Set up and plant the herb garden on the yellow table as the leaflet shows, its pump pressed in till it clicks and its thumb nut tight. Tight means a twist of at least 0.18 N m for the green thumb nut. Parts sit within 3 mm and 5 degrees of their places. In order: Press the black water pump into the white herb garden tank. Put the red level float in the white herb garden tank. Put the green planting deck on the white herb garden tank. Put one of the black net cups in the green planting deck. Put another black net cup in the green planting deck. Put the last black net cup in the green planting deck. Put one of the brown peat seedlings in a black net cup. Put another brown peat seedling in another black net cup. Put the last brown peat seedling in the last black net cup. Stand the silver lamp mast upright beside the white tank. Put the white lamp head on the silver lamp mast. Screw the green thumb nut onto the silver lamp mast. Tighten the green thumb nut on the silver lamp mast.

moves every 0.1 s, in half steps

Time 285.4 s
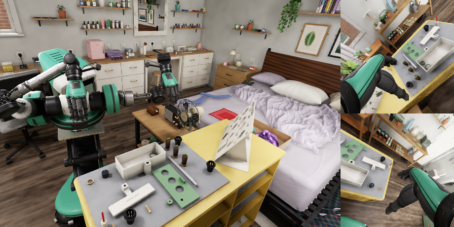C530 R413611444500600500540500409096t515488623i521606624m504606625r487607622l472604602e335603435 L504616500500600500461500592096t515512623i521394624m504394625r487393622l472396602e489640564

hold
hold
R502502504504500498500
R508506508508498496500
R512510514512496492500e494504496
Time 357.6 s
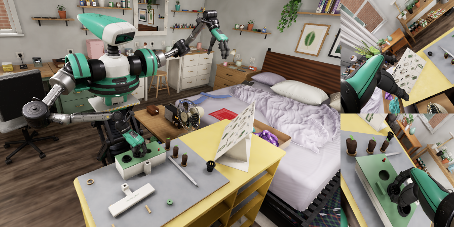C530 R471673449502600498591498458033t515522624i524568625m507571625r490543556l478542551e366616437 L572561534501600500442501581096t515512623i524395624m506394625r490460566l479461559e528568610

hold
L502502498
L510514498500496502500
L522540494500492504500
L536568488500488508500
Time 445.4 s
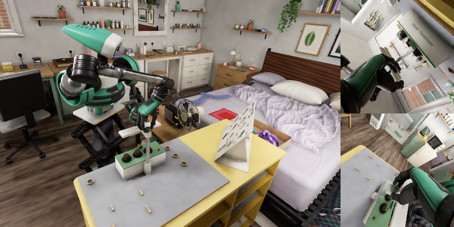C530 R485627441502600502420502440022t515528625i525566626m507564625r489543556l478542551e424563440 L476651487585501448552500585030t515476624i523430625m506430626r490460566l479461560e444670614

R498500502500452498500t500493500i500507500m500510500r500499502l500500502e478484496
R498500504500436498500i499506500m500508500r500498506l501498505
R498500504500418500500t500496500r500498504l500498503
R498498504500402500500m500501500r501497504l501498505e436488468
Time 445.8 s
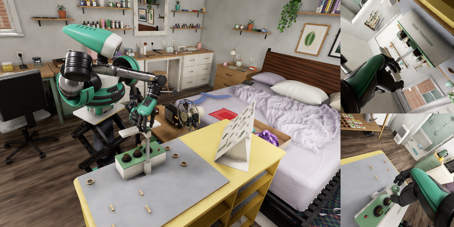C530 R485627442502600502456502410036t515521625i524572625m507572625r490541560l478540555e417561437 L476651487585501448552500585030t515476624i523430625m506430626r490460566l479461560e444670614

R496498502500394498500r501498504l500500503
R496500500502392498500
R496502500502392498500r500500502l500500502e408546438
R498500500500392498500r499501502l501499502
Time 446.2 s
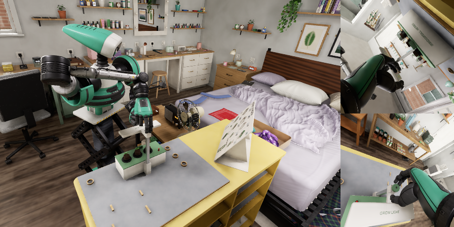C530 R484627442501600502535502406036t515521625i524572625m507573625r491539564l478540558e399564426 L476651487585501448552500585030t515476624i523430625m506430626r490460566l479461560e444670614

R498500498500390498500
R498500498502390498500e410564462
R498502498502396498500
R500500496502402496500
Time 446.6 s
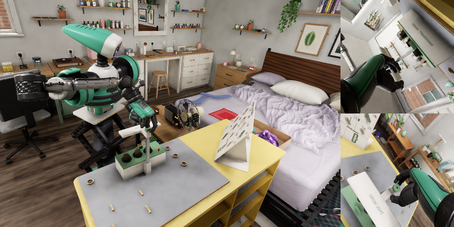C530 R484626441501600501592500461036t515521625i524572625m507573625r490540566l479539560e381577418 L476651487585501448552500585030t515476624i523430625m506430626r490460566l479461560e444670614

R500500494502404496500
R500500494502406498500
R502500496502406498500e510534490
R504500496504402498500
